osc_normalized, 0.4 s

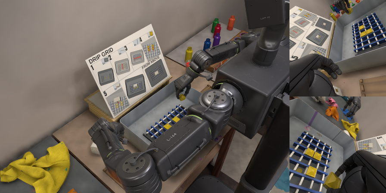R 361 -43 144, 1 -1 -100, 31 95 0, 15, tips 13 20 104, 13 57 105, 6 37 53, -8 34 48, -18 34 43. L 375 352 162, 0 -1 -100, -50 87 -1, 44, tips 12 -11 105, 20 -67 105, 5 -67 106, -8 -34 56, -18 -33 50. Base. Camera -168 754 1060, 50 -51 -70, -71 -70 0

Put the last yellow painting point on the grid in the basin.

[-0.218, 0.211, -0.368, -0.007, 0.000, 0.341, 0.99, 0.000, 0.000, 0.000, 0.000, 0.000, 0.000, 0.000, 0.000, 0.000, 0.000, 0.000, 0.000, 0.000, 0.000, 0.000, 0.000, 0.003, -0.001, 0.000, 0.000, 0.000, -0.08, 0.000, 0.000, 0.000, 0.000, 0.000, 0.000, 0.000, 0.000, 0.000, 0.000, 0.000, 0.000, 0.000, 0.000, 0.000, 0.000, 0.000, 0.000]
